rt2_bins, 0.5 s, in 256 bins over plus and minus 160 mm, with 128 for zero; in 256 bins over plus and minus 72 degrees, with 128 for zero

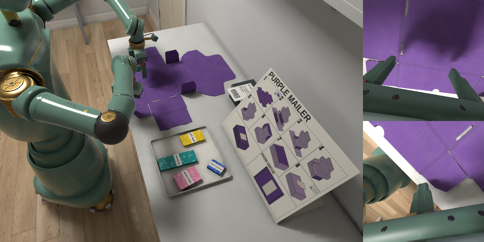R 412 -152 48, -4 7 -100, 88 -48 -7, 0. L 509 48 53, 0 -6 -100, 1 -100 6, 106. Base. Camera 393 -888 828, 20 59 -79, 95 -32 0

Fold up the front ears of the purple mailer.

0 142 116 127 131 133 92 162 112 159 126 123 128 128 161 128 128 128
